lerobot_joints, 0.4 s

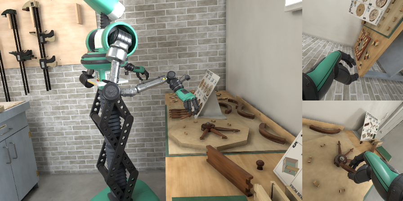R joints -27 12 24 126 -16 -83 71, 275 -488 975, 13 -7 -99, 12 -99 9, 15, tips 15 32 125, 24 62 126, 6 62 125, -10 41 60, -21 41 54. L joints -26 16 24 131 40 -51 -52, 397 360 1056, 48 32 -82, -80 55 -25, 26, tips 15 -26 124, 24 -67 126, 7 -68 125, -10 -41 66, -21 -39 59. Torso joints 447. Base. Camera -444 -1481 1344, 42 88 -23, 89 -45 -7
{"right_j1.pos": -27.2, "right_j2.pos": 12.4, "right_j3.pos": 23.9, "right_j4.pos": 125.7, "right_j5.pos": -15.8, "right_j6.pos": -82.5, "right_j7.pos": 71.2, "right_grip.pos": 15, "right_thumb_x.pos": 14.7, "right_thumb_y.pos": 32.2, "right_thumb_z.pos": 124.5, "right_index_x.pos": 23.9, "right_index_y.pos": 61.7, "right_index_z.pos": 126.1, "right_middle_x.pos": 6.4, "right_middle_y.pos": 61.8, "right_middle_z.pos": 124.8, "right_ring_x.pos": -10.3, "right_ring_y.pos": 41.4, "right_ring_z.pos": 59.5, "right_little_x.pos": -21.3, "right_little_y.pos": 41.1, "right_little_z.pos": 54.0, "left_j1.pos": -26.0, "left_j2.pos": 16.2, "left_j3.pos": 24.5, "left_j4.pos": 130.7, "left_j5.pos": 39.7, "left_j6.pos": -51.3, "left_j7.pos": -51.8, "left_grip.pos": 27, "left_thumb_x.pos": 15.1, "left_thumb_y.pos": -26.5, "left_thumb_z.pos": 124.4, "left_index_x.pos": 23.7, "left_index_y.pos": -67.4, "left_index_z.pos": 125.5, "left_middle_x.pos": 6.8, "left_middle_y.pos": -67.7, "left_middle_z.pos": 125.4, "left_ring_x.pos": -10.0, "left_ring_y.pos": -40.7, "left_ring_z.pos": 66.3, "left_little_x.pos": -21.4, "left_little_y.pos": -39.4, "left_little_z.pos": 59.3, "t1.pos": 446.6, "forward.pos": 0.0, "left.pos": 0.0, "turn_left.pos": 0.0}

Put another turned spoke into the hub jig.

{"right_j1.pos": -19.5, "right_j2.pos": 13.5, "right_j3.pos": 27.8, "right_j4.pos": 114.2, "right_j5.pos": -15.9, "right_j6.pos": -91.3, "right_j7.pos": 71.5, "right_grip.pos": 1, "right_thumb_x.pos": 15.8, "right_thumb_y.pos": 39.2, "right_thumb_z.pos": 122.9, "right_index_x.pos": 23.2, "right_index_y.pos": 57.1, "right_index_z.pos": 124.8, "right_middle_x.pos": 6.3, "right_middle_y.pos": 59.8, "right_middle_z.pos": 124.1, "right_ring_x.pos": -9.7, "right_ring_y.pos": 40.9, "right_ring_z.pos": 60.1, "right_little_x.pos": -20.3, "right_little_y.pos": 40.2, "right_little_z.pos": 54.8, "left_j1.pos": -26.1, "left_j2.pos": 16.2, "left_j3.pos": 24.5, "left_j4.pos": 130.7, "left_j5.pos": 39.8, "left_j6.pos": -51.2, "left_j7.pos": -51.8, "left_grip.pos": 27, "left_thumb_x.pos": 15.1, "left_thumb_y.pos": -26.6, "left_thumb_z.pos": 124.4, "left_index_x.pos": 23.6, "left_index_y.pos": -66.8, "left_index_z.pos": 125.7, "left_middle_x.pos": 6.8, "left_middle_y.pos": -67.8, "left_middle_z.pos": 125.4, "left_ring_x.pos": -10.1, "left_ring_y.pos": -40.9, "left_ring_z.pos": 66.3, "left_little_x.pos": -21.1, "left_little_y.pos": -39.4, "left_little_z.pos": 59.2, "t1.pos": 446.5, "forward.pos": 0.0, "left.pos": 0.0, "turn_left.pos": 0.0}
